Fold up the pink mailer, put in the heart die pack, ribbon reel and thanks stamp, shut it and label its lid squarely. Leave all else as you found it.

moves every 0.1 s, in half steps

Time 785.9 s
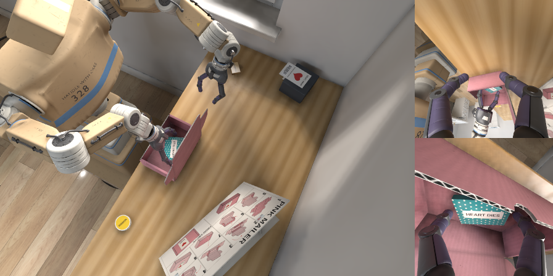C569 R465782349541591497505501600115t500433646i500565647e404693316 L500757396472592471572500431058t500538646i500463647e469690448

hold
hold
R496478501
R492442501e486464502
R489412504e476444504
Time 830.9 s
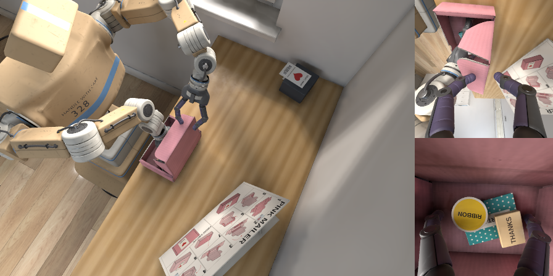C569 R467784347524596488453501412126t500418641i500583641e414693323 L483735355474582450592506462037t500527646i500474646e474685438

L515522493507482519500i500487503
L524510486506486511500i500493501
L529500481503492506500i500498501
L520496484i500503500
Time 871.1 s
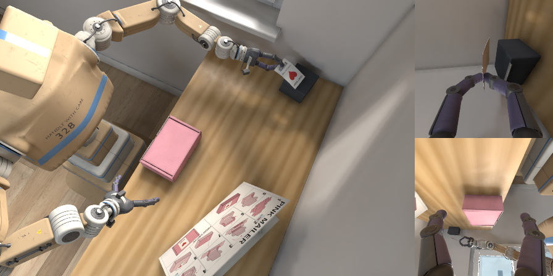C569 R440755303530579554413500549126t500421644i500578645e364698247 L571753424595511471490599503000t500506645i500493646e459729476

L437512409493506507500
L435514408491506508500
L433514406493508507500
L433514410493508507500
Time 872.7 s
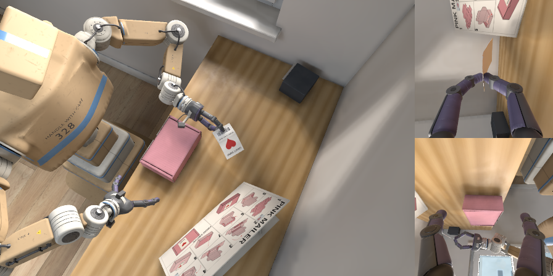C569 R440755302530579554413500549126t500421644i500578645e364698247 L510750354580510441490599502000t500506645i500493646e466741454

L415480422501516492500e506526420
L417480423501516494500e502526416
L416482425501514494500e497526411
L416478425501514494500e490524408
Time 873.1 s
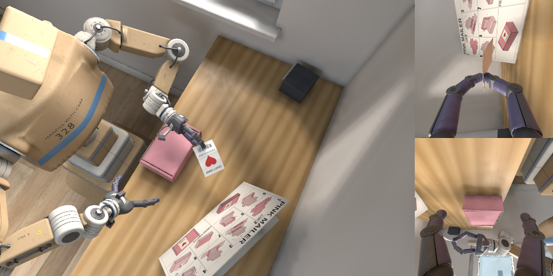C569 R440755302530579554413500549126t500421644i500578645e364698247 L493746337573507432494600504000t500506645i500493646e467746437

L416478425501514494500e486520409
L421482431501514494500e480524418
L448486456e483518450
L479492485500504498500e491508485
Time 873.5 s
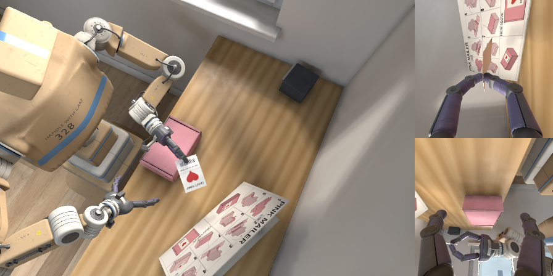C569 R439755302530579554413500549126t500421644i500578645e364698247 L480743325568505427498600505000t500506645i500493646e463750421

L494496503e500500502
hold
hold
hold
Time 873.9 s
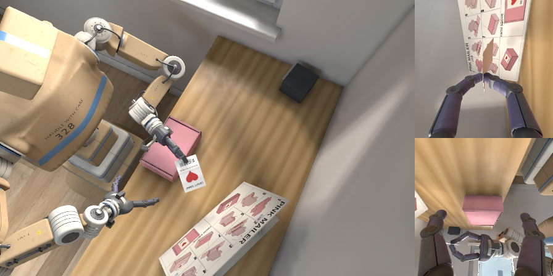C569 R440755302530579554413500549126t500421644i500578645e364698247 L480744325567505426498600505000t500506645i500493646e463751421

hold
L497498505
L497498507
hold
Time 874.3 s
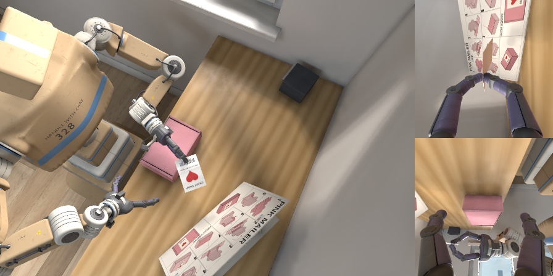C569 R440755302530579554413500549126t500421644i500578645e364698247 L481744325567505426498600505000t500506645i500493646e463751421

hold
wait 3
B499499502
B497494509
B493485521
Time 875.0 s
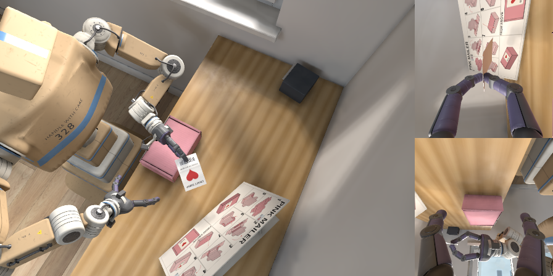C569 R440755303529579554412500548126t500421644i500578645e365698246 L480744327569505427498600505000t500506645i500493646e462751422

B488476534
B484468546
B481460557
B479454566
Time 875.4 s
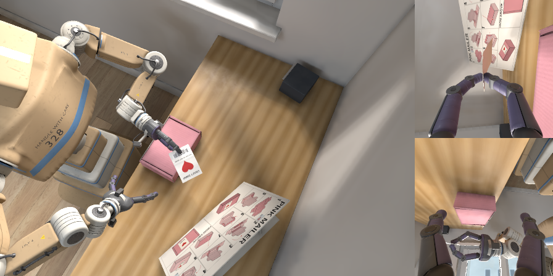C569 R436755305522579558406500535126t500421644i500578645e370698239 L473744334578505438497600505000t500506645i500493646e445751425

B478450571
B476445577
B475444579
B474442582
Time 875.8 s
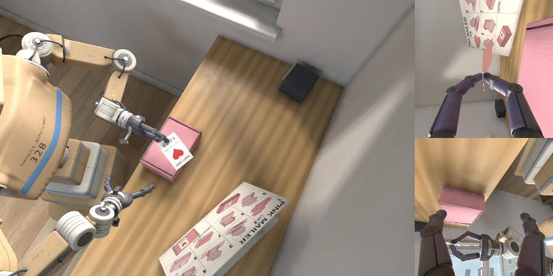C569 R432755307508579561401500513126t500421644i500578645e381698229 L461744344590505456496600504000t500506645i500493646e414751427

B475444579
B476446577
B478451570
B480456562
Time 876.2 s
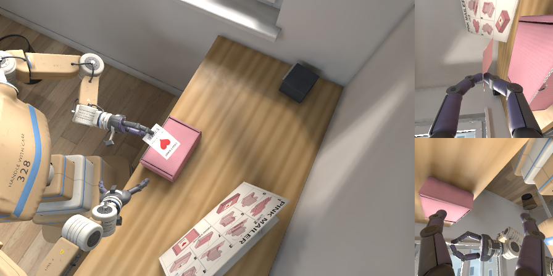C569 R427755308495579562400500492126t500421644i500578645e394698221 L448744350597505476495600503000t500506645i500493646e384751422

B483462553
B486471542
B490480529
B494488517
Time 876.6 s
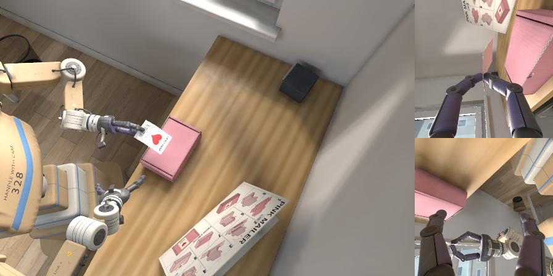C569 R424755308488579561402500481126t500421644i500578645e403698218 L441744353599505487495600503000t500506645i500493646e366751416

hold
hold
hold
hold
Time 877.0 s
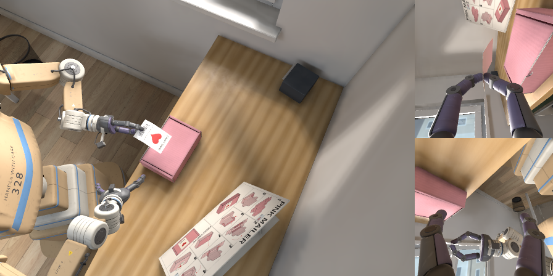C569 R424755309488579561402500481126t500421644i500578645e403698217 L440744353599505488495600502000t500506645i500493646e365751415

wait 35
Lt500494497i500507497
hold
hold
hold
hold
hold
hold
hold
hold
hold
hold
hold
hold
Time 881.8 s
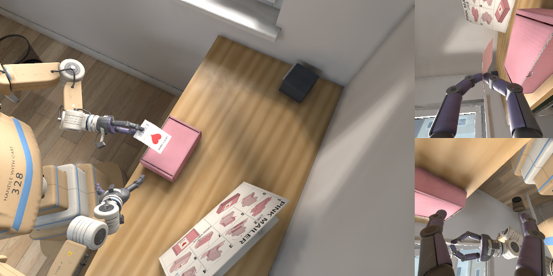C569 R424755308488579561402500481126t500421644i500578645e403698217 L440744353599505488495600502000t500506645i500493646e365751414

R498498502t500502501i500497501 L497502496502500502500
R507498503502504500500t500508503i500494502 L504524477516506509500
R515496503504510499500t500512504i500487504 L517548460525508514500
R519496505504512499500t500504501i500496501 L544558472507502503500
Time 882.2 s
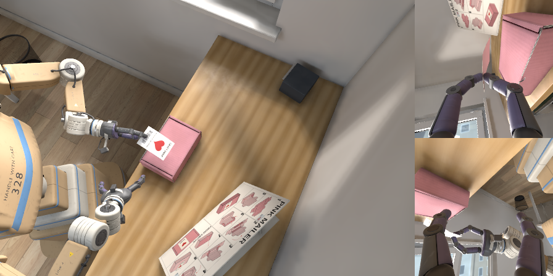C569 R427755309491578563401501485122t500431647i500569648e403698217 L444750348598512486490599513000t500506645i500493646e366750414

R521496504504512499500t500503500i500496500 L561550491482494489500
R521498504504510499500i500498499 L543532503480496489500
R519496505504512499500t500508499i500491499 L515512503
R519496507504512499500t500508500i500497500
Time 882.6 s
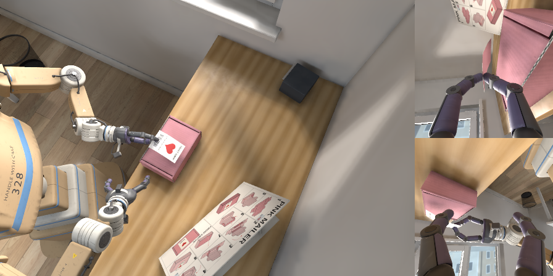C569 R432755310496576565400501493110t500436646i500563647e404700217 L452756348599505487495600503000t500506645i500493646e364755410

R519496507504512499500t500507501i500489502
R519498505504512499500t500499500i500496500
R521498504504512499500t500506499i500490499
R521496504504512499500t500508499i500492499
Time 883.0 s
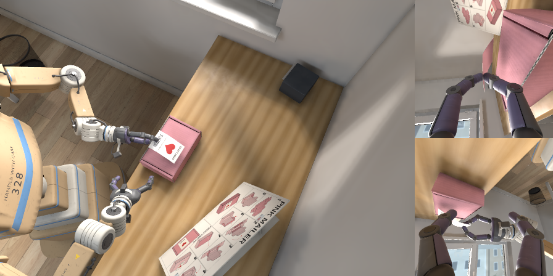C569 R437755311501574567400501501095t500442646i500554647e404701217 L452756348599505487495600503000t500506645i500493646e364755410

R521496506504512499500t500509499i500490499 L496496501
R519496507504510499500t500507500i500490500
R517496505504510499500t500507500i500491500
R519496505504512499500t500507500i500495500
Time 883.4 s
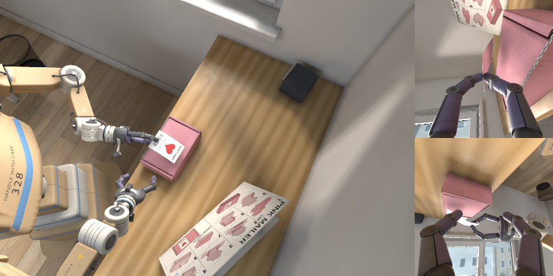C569 R441754312506572569400501508076t500451646i500544647e405702217 L452756348599505487495600503000t500506645i500493646e364755410

R519496505504512499500t500507500i500490500
R521496506504512499500t500507500i500495500
R521496506504512499500t500507500i500491500
R519496507504512499500t500511500i500495500
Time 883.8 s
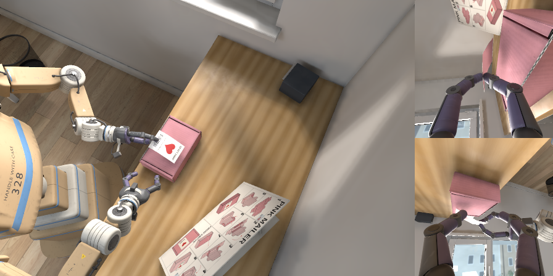C569 R447754313513570570402500517057t500462646i500535647e405703218 L452756348599505487495600503000t500506645i500493646e364755410

R519498505504512499500t500512500i500490500
R519498505504512499500t500512500i500489500
R519496507504512499500t500504499i500492498
R519494507504512499500t500511497i500482495
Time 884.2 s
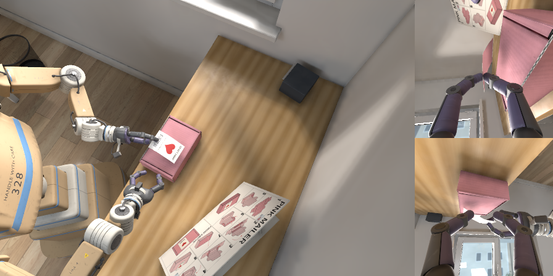C569 R451754314518568571403500525035t500473646i500525646e406705219 L452756348599505487495600503000t500506645i500493646e364755410

R519496505504510499500t500504500i500496500
Ri500499502
R500498502t500501502i500501503
R498496502500502498500t500501500i500498500
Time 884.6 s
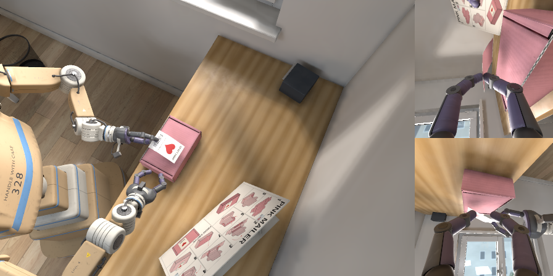C569 R454754315521567571404500529024t500479646i500519647e406705219 L452756348599505487495600503000t500506645i500493646e364755410

Rt500510497i500485495
Rt500501500i500499500
Rt500504499i500494498
Rt500497501i500507502
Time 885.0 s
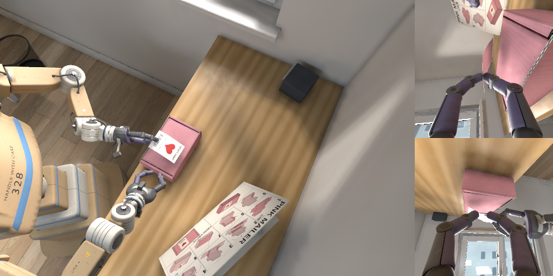C569 R454754315522567571405500530012t500483645i500512645e406705219 L452756348599505487495600503000t500506645i500493646e364755410

Rt500498501 L498496500
R494496503
hold
hold
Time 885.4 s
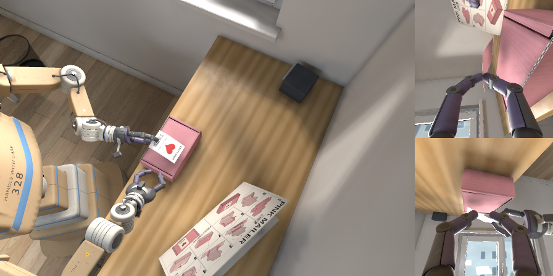C569 R453754315522567571405500530021t500481646i500518646e406705219 L452756348599505487495600503000t500506645i500493646e364755410

hold
R498498500 L498508500503498508500
R501500506 L500520500509500515500e505490505
R515506530 L498522498512500522500
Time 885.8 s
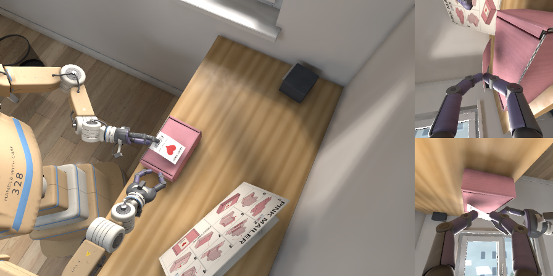C569 R454754316522567571404500530021t500481646i500518646e406705220 L452759347598512488488599507000t500506645i500493646e365754411

R530512558 L498518500515500526500
R541516574 L496512501517500527500
R541518574 L496508501518500531500
R534520565 L496504501518500531500
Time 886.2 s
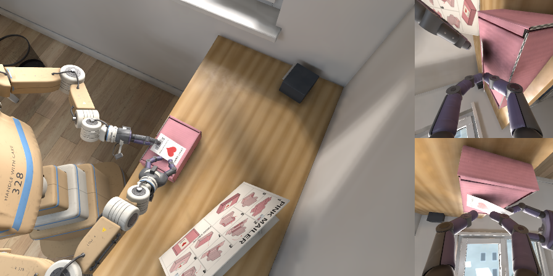C569 R462758330521567571404500529021t500481646i500518646e411707235 L452762347594533491468593517000t500506645i500493646e364755410

R527520552 L496504501518500531500
R520522543 L498506500520502533500
R514520534 L500506500520500533500
R505512519 L500504500518500531500
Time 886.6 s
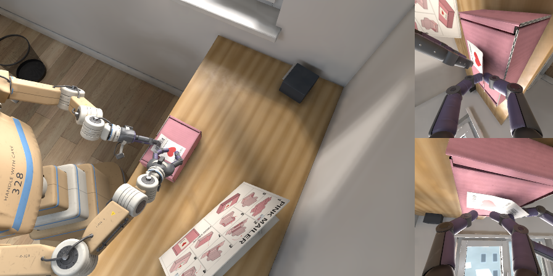C569 R467763339522567571404500529021t500481646i500518646e412710247 L452765348584555497448581529000t500506645i500493646e362765395

R499506508 L500502498517500529500
R498508500 L498500498512500520500
R496514501 L498498498
R496520501 L498496500
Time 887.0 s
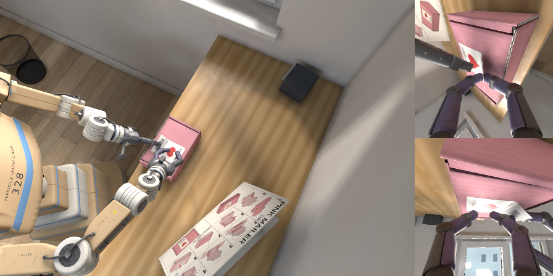C569 R467766339522567571404500529021t500481646i500518646e412711249 L452766347576565500439572534000t500505645i500493646e364764384

R496520501
R498522500
R496528501
R494528501
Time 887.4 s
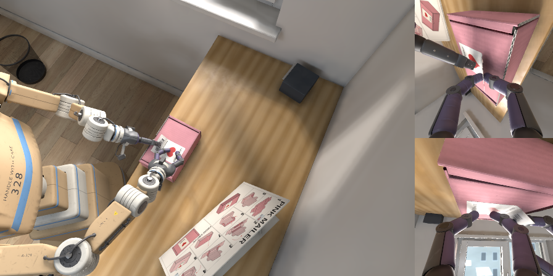C569 R467767339524565572405502530019t500483644i500519646e412713248 L452766347577564501439572534000t500506645i500493646e364764384

R492528499i500499500
Rt500501500i500494498
Rt500504499i500490497
Rt500506499i500488496 Lt500496498i500506498
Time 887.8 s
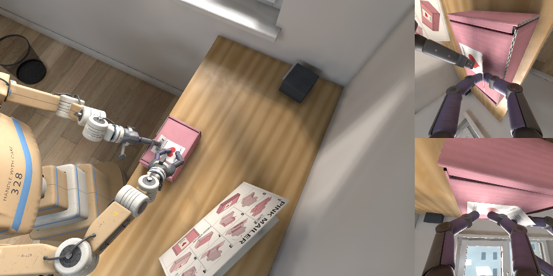C569 R467767339524565572405502530014t500483644i500514645e412714248 L452766347577564500439572534000t500505645i500493646e365764384

L502494500497500494500t500499499i500502499
Rt500496503i500508503 L504490499494500489500t500501500i500499500
R488526500t500495503 L498492502491500485500t500503500i500497500
Rt500494503 L491494508491500483500t500505500i500495500
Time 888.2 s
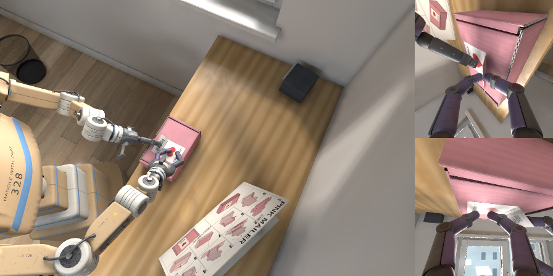C569 R467767339524565572405503530014t500484644i500514645e412714248 L453765347581558498445578531002t500509646i500491646e364764388

Rt500495504i500505502 L487496508492500487500t500508500i500493500
Rt500494504i500505502 L491496508t500507500
Ri500505502 Lt500504499
R498498502500500500500t500493503i500505501 L498498502t500502499i500498501
